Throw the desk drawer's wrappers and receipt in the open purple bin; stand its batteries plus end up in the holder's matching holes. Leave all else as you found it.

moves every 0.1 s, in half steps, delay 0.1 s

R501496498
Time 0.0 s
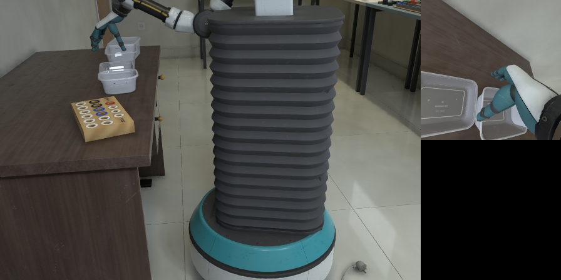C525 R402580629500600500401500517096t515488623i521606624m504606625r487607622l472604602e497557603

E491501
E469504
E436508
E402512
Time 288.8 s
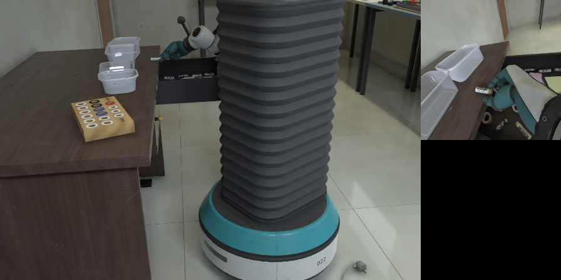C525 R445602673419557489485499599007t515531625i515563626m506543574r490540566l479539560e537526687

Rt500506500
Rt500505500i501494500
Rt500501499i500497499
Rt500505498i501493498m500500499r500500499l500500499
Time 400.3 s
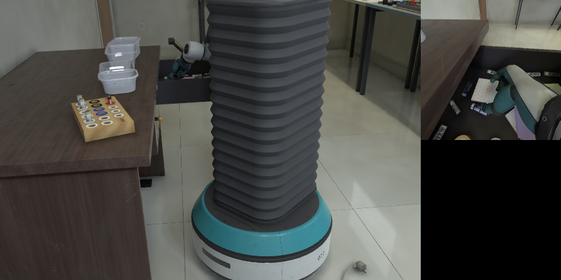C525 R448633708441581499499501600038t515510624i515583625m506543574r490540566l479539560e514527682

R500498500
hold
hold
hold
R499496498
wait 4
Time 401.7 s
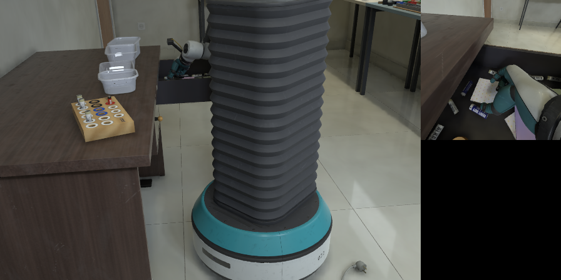C525 R447634708443582498498500600038t515510624i515583625m506543574r490540566l479539560e514527682

R447496493
R434498490500498500500
R444502492
R454508495
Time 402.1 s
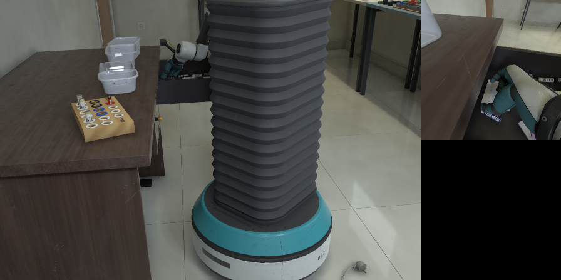C525 R435634707443582498497500600038t515510624i515583625m506543574r490540566l479539560e508530680

R461512496
R472512495
R479510496
R488510497
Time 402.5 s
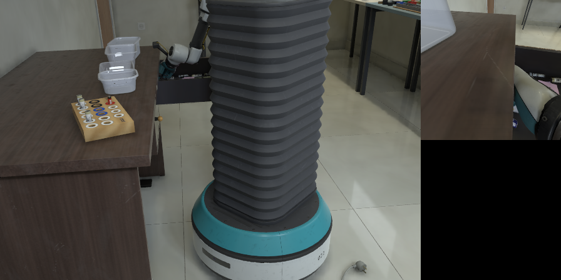C525 R430637707443582498497500600038t515510624i515583625m506543574r490540566l479539560e504534676

R492508497
R497504497
hold
hold
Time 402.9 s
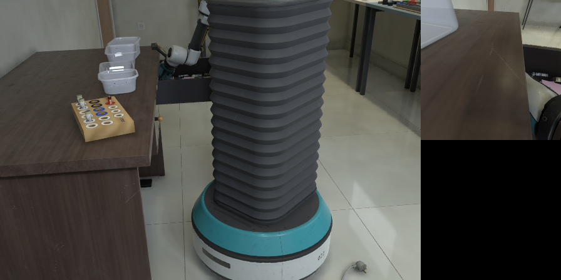C525 R429638707443582498497500600039t516510624i515583625m506543574r490540566l479539560e503536675

Rt499506500i499494500
hold
Ri500494500
Rt499504500
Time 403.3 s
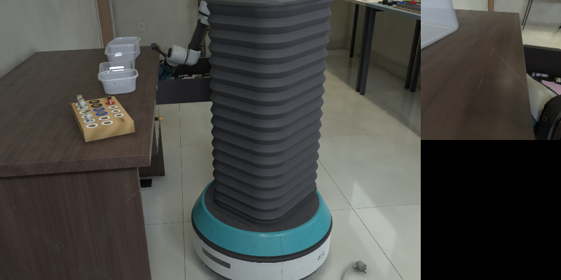C525 R429638707443582498497500600035t516513625i515581625m506543574r490540566l479539560e503536675

Ri500495500
Rt499504500i500495500
Rt498499500
hold
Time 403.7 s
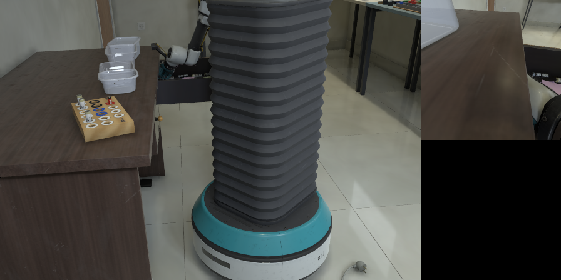C525 R429638707443582498497500600033t517514625i516579625m506543574r490540566l479539560e503536675

Ri499495500
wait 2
Rt499504500i500496500r500500499
Rt499509499i501492499m500500498r500500497l500500498
Rt499513498i501488498m500500497
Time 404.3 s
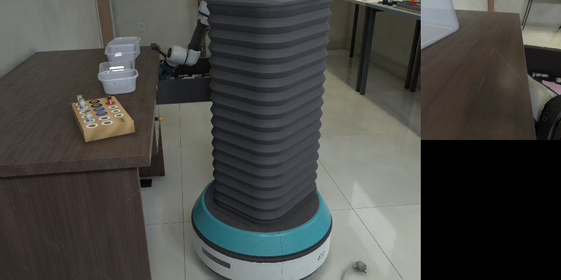C525 R429638707443582498497500600030t517515624i516577625m506543573r490540564l479539559e503536675

Rm500500497r500500497l501500497
Rt499511499i500488499m500500497r500500497
Rm500500497r500500497l501501497
R500502496
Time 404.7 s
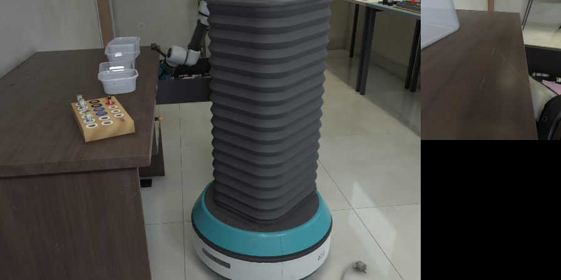C525 R429638707443582499497499600028t517516624i516576625m506543569r490540561l479540555e503536675

Rt499511498m500500497r500500497l500500498
Rm500500497l500500498
R505498496
R512488497m500500497r500501498l500501498
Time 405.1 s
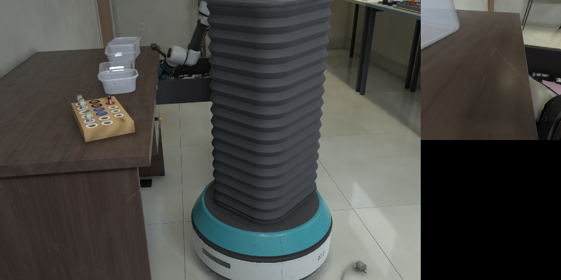C525 R429638707443582499497499600028t516517624i516576626m506543566r490540559l479540553e503536675

R526474499495506504500
R546456504493520514500
R563452503484538527500t501511499i501488498m500501499r499501499l500501499
R574456498475556542500
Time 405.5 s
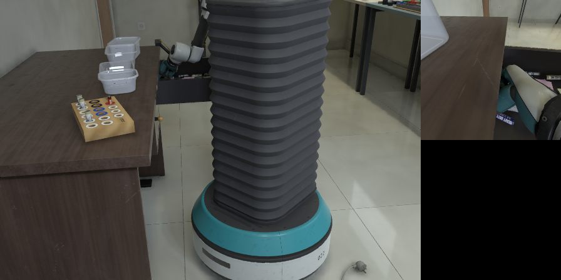C525 R438631708433575503513508599029t515516624i515576626m506544563r490541557l478541552e508529681

R572462490468568552500
R566466481465570558500r500502499
R558466478464570560500
R550464475464568562500
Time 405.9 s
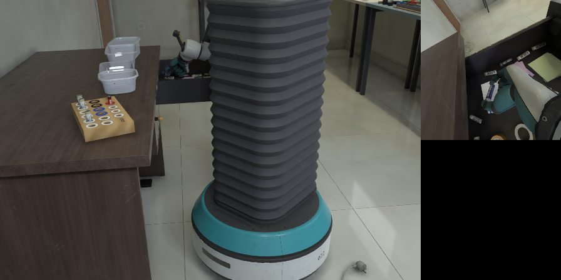C525 R450623706416548525546542578029t515516624i515576626m506544563r490543556l478542551e517526682

R540462471465568564500
R529458467466564566500
R519454465465562568500
R512450464466560570500
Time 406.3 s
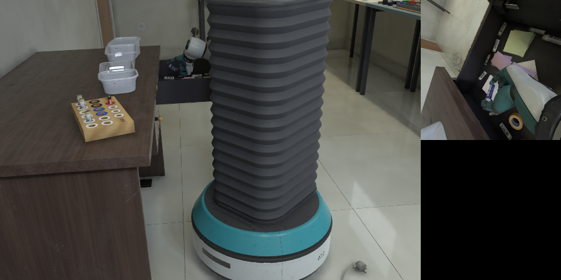C525 R456614701418520553546578543029t516516624i515576625m506544563r490543556l478542551e522524682

R506448460466558575500
R500446456466556576500
R497444455466554577500
R495444454466552577500
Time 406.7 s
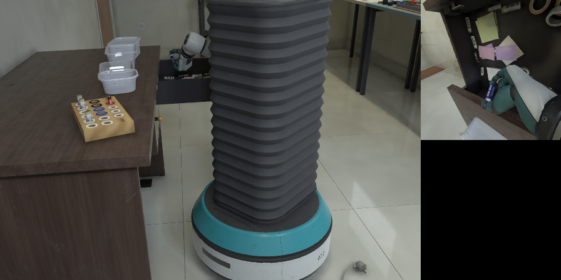C525 R457604694439498579511599510029t516516624i515576626m506544563r490543556l478542551e522523683

R493446455465550577500
R490446454464548580500
R486448454462544581500
R483452453461542579500
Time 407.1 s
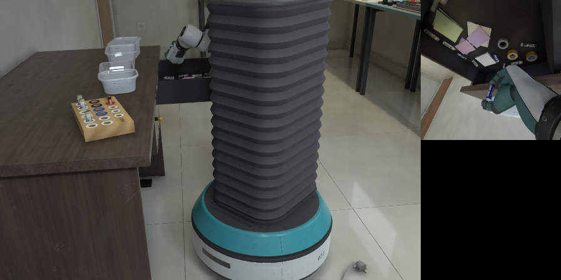C525 R456595687465495594465593492029t516516624i515576625m506544563r490543556l478542551e520522684

R480456450456540579500
R474462446451538577500
R466472445446536575500
R461484443442534572500
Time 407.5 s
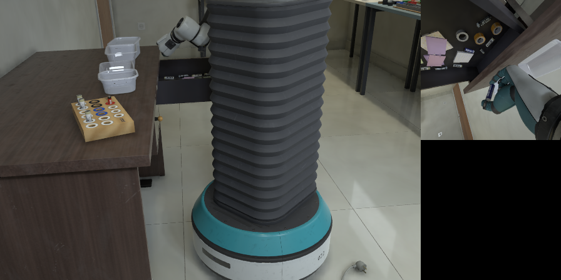C525 R451588676490519598417553481029t516516624i515576625m506544563r490543556l478542551e516522685

R458494440438532567500
R457500438436530562500
R459508444440528551500
R465518452446524540500
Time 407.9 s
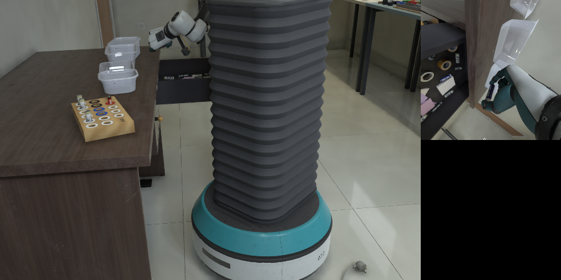C525 R443591665495555583401510487029t516516624i515576625m506544563r490543556l478542551e511523685

R473526464462516528500
R487534482482508513500
R499536494
R504530498
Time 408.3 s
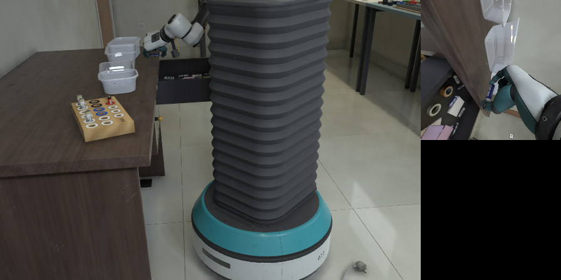C525 R441597661494565576400500492029t516516624i515576625m506544563r490543556l478542551e513528681

R501520497
R499512498
R499506498
hold
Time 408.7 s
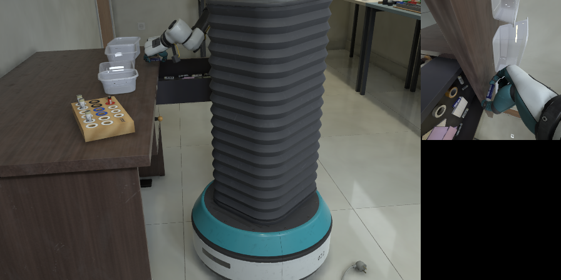C525 R441601661494564576400500492029t516516624i515576625m506544563r490543556l478542551e514530679

R501498497
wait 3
Rt501509499i501491499
R499496498t500503500i500497500
R499494498t500499500i500501500
R499492498t500497500i500503500
R501488497t500496500i500504500
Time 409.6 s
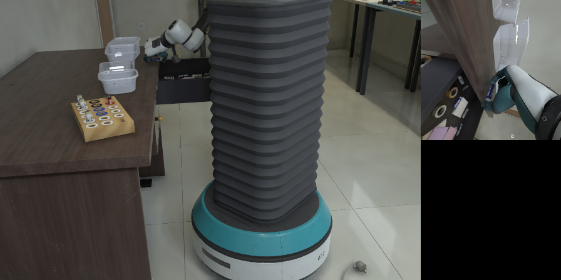C525 R441600661494565576400500492032t516514624i515578626m506544563r490543556l478542551e514530680

R501484497
R501478497t500499500i500503500m500499503r500498502l500499501
R499470498m500500506r500499504l501497503
R501458497i500501500m500500506r500497504l501498505
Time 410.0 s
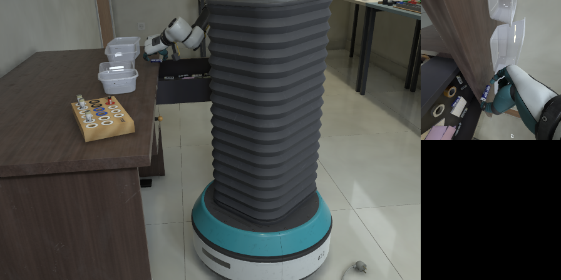C525 R441597661494565576400500492036t516512624i515581626m506544566r490542558l478540552e512527682

R502452499505496498500m500500506r500499506l500499503
R512456501521482484500m500499505r500500504l500500502
R519464507541466469500t499500500m500500504r500500504l500500502
R522472510556452459500
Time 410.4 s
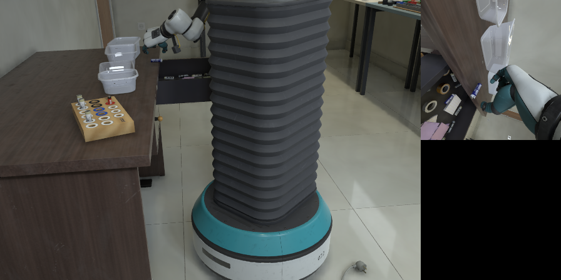C525 R442589663491555583402512481035t515512624i515582626m506543573r490541564l478539556e510521686

R518478510564446456500r500500502l501500502
R515482509567444454500
R510484508570446455500r500500501l500500502
R509484509572448455500
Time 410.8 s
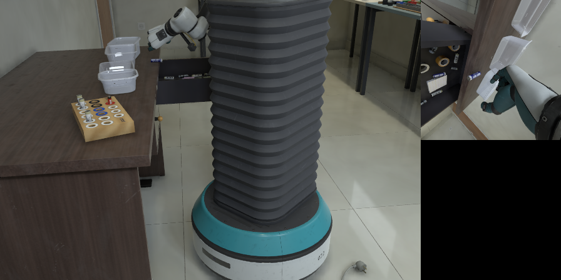C525 R444584665473526593419546464036t515512624i515582626m506544574r490541566l479539558e516521685

R509486509574450454500l500500501
R510486508574452454500
R510490508576452455500
R510492508578454454500
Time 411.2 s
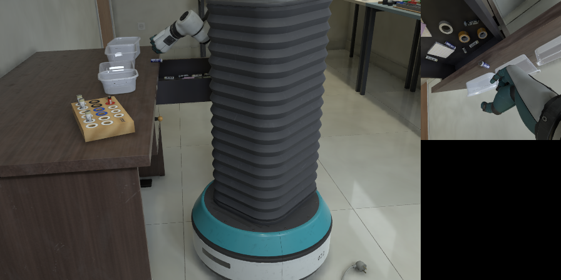C525 R445581667446494584450583474036t515512624i515582626m506544574r490540566l479539559e523522684

R510496507578458454500
R509500505579460451500
R508506503578460449500
R510512502580460449500
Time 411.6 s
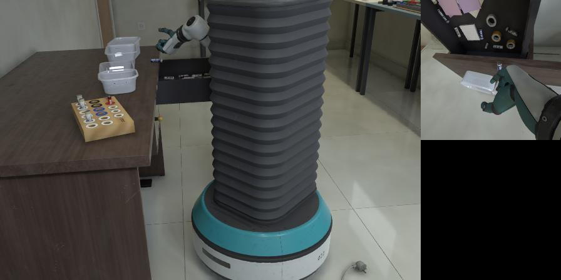C525 R446580667421478557482598513036t515512624i515582626m506544574r490540566l479539560e528523682

R510514502581462451500
R509516500579462451500
R505518498581462451500
R507524497583464450500
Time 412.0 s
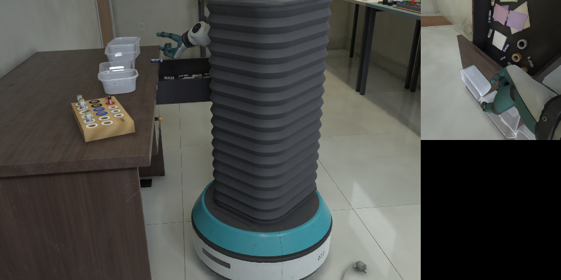C525 R447584667404487523503580560036t515512624i515582626m506544574r490540566l479539560e532523680

R506526495582464452500
R506524493576466455500
R503524492573468458500
R502520490563472465500
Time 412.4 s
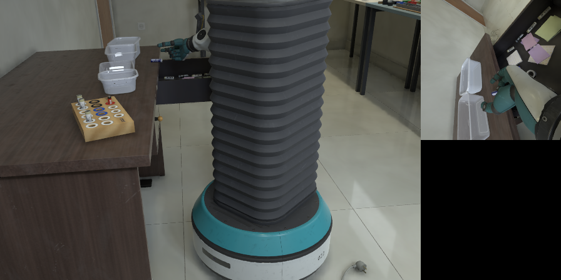C525 R448591665401516497502530595036t515512624i515582626m506544574r490540566l479539560e533524679

R503518492552478470500
R504512494538484478500
R502508495527488486500
hold
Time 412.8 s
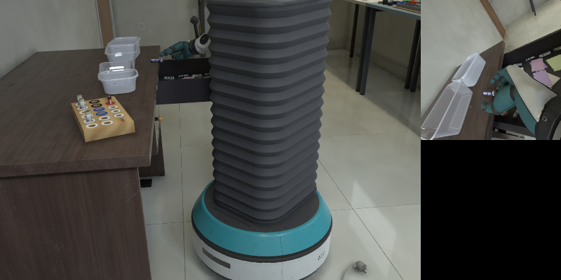C525 R449595664406532492493505600036t515512624i515582626m506544574r490540566l479539560e534525678

R499498498505498498500
hold
hold
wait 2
R501498497
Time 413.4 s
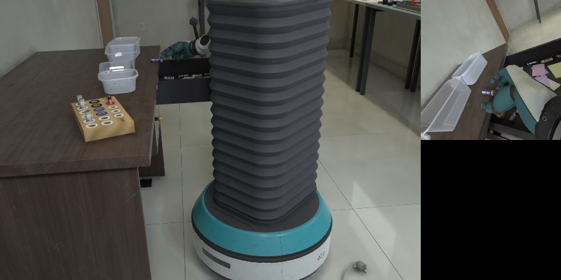C525 R449595664406534492492501600036t515512624i515582626m506544574r490540566l479539560e534525678

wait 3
R494502501500506500500t500506500i500494500
R489508505500512500500t500512500i500488500
R486512504500514500500t500512500i500487500
R488514503502512499500t500510500i500493500
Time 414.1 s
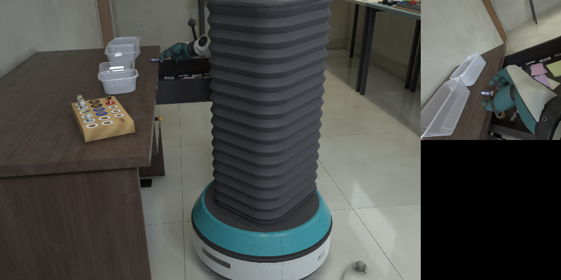C525 R447597665406534498498501600018t515523624i515570626m507544574r490540566l479539560e532528677

R493516503t500503500i500495500
R495518502t500503500
R496516502t501502499i501494499
R497512499t500502500i500499500
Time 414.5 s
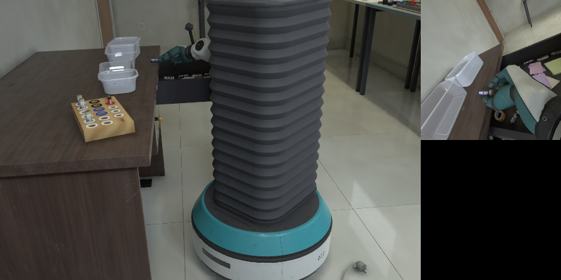C525 R446601666406534500500500600012t515527624i515565625m507544574r490540566l479539560e531531674

hold
R501500497i500501500
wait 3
R499498498500500500500t498505500i500495500
Rt499505500
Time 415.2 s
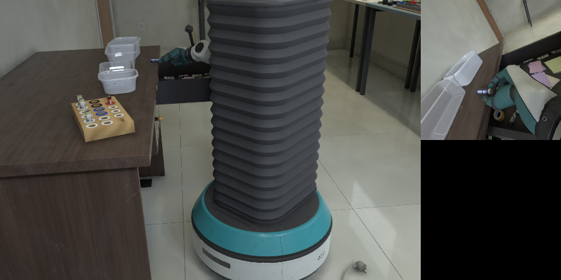C525 R446602666406534500500500600011t516529625i515564626m507544574r490540566l479539560e531532674

Rt498506500i500495500
Rt499506500i501495500
R501498497t499506500i501495500
Rt498503499i500497499
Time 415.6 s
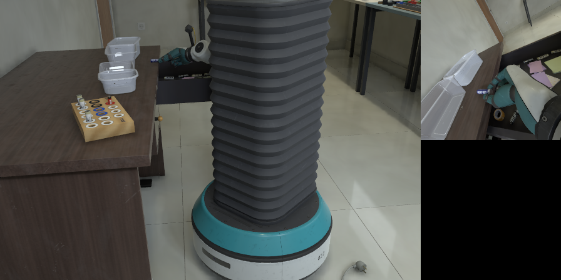C525 R446602666406534500500501600004t517533625i516560626m507544574r490540566l479539560e531532674

Rt499507497i501493497m500500499r500500499l500500499
Rt499509496i501491496m500500497r500500497l501500497
Rt499508497i501493498
Rt499506498i501496499m500500497r500500497l501501497
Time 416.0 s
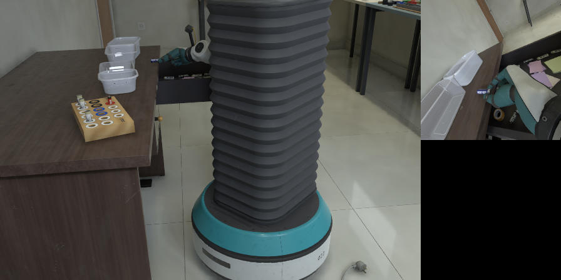C525 R446602666406534500500501600003t517534624i516558625m507544572r490540564l479539558e531532674

Rm500500497r500500497
Rm500500497r500500497l500501498
Rm500500497r500501498
hold
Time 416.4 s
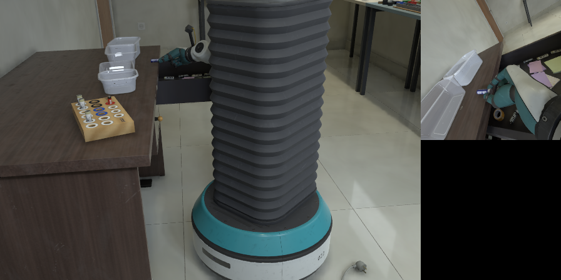C525 R446602666406534500500501600003t517534624i516559625m507544568r490541560l479540554e531532674

R499486498
R499468498
R495456489486512504500
R490458474462534513500
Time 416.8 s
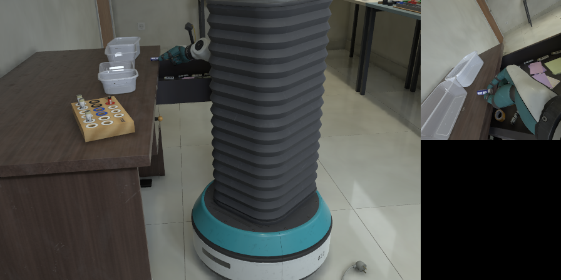C525 R446597666406534502503503600003t515534624i516559626m507544567r490541560l479540554e531529676

R485468456440552523500
R483476442426564527500
R485480432424568526500
R487482422422566522500
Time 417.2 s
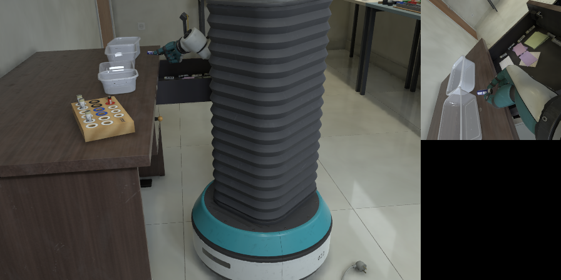C525 R443592657407525526535548580003t515534624i516559626m507544567r490541560l479540554e529537669

R489484413421566520500
R491486403422566517500t502505499i501494498r499501499
R493488391425564514500t502507499i501493498m500500499l500500499
R494488384425562509500t502508498i501492497m500500498r500501498l500501498
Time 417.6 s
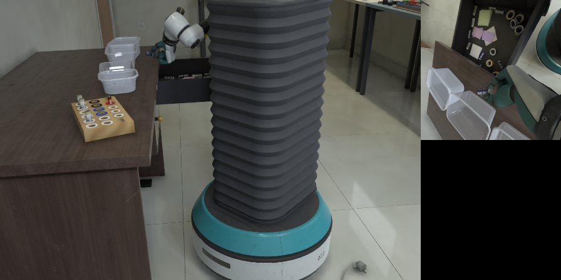C525 R442590640420534550551582525003t516534625i516559625m507544567r490542559l479540554e522548659

R495488377427558504500t502510497i501491497m500500497r500501498
R498486369431554498500t501510497i501490497r500501498l500501498
R500484364435550492500t501511496i501489496m500501498r500501498
R503482360439546486500
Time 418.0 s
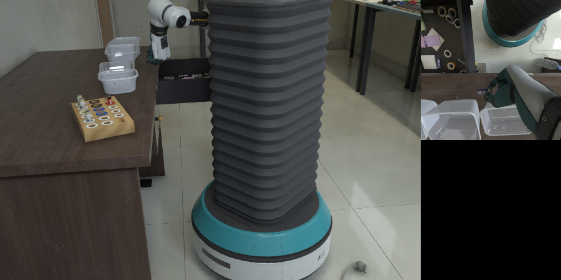C525 R442589615441560554549580466002t517535624i516559625m507545564r490543557l478542552e512555646

R505482360444540479500
R508482356447534475500
R508480356451526469500
R508478356456518465500
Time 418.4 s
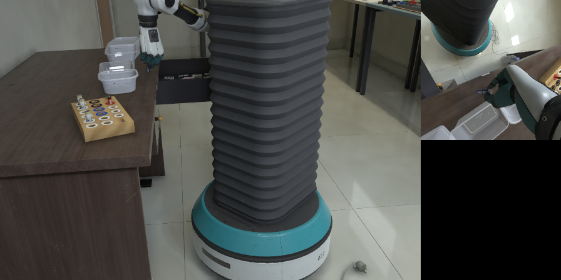C525 R444586588463584540547554430003t517534624i516558625m507545563r490543556l478542551e501559632

R503474356458508464500
R497472357460500465500
R484468358462492469500
R473466361463484475500
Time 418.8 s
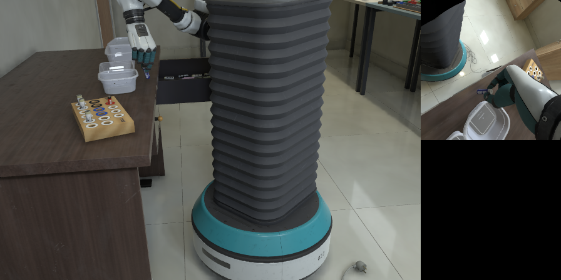C525 R444581559485598516555522419003t517534624i516558625m507545563r490543556l478542551e489559617

R459466365462480484500
R447466368463480490500
R440468371465480500500
R435472371467480508500
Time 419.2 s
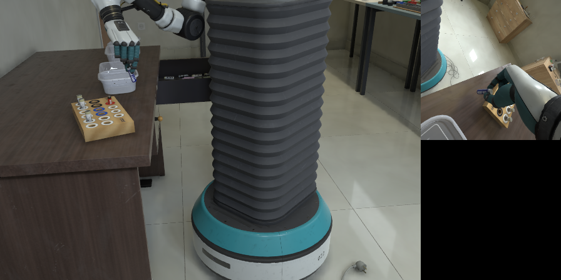C525 R434574529492599489567497426003t517534624i516558625m507545563r490543556l478542551e476554600

R437482375472482517500
R441494384480484524500
R453512405487486525500
R469536437492488521500
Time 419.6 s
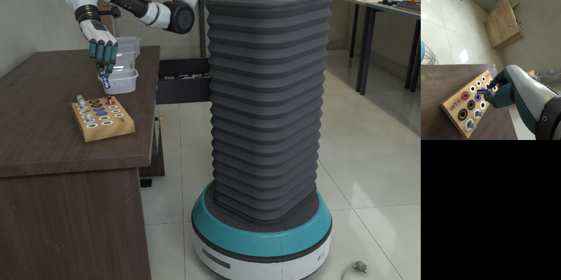C525 R424573509483596476575496434003t517534624i516558625m507545563r490543556l478542551e471546582

R483550468
R493550490499498507500
R499532498
R503516501t501508498i501493498
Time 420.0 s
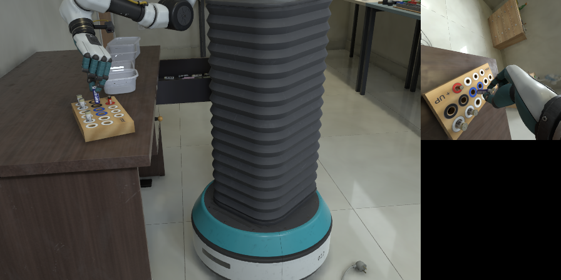C525 R421581505479594474577499436003t517534624i516558625m507545563r490543556l478542551e471544579

Rt501505499i501496499
Rm500499502r500499501l501499501
Rr500499502l501499502
Rm500499502
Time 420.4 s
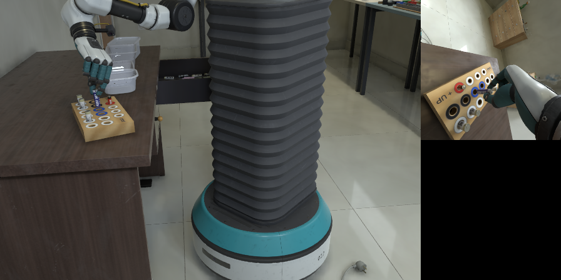C525 R421582505479594474577500436003t517534624i516559625m507544565r490542558l479541552e472545579

hold
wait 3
R503496503
hold
R505498502
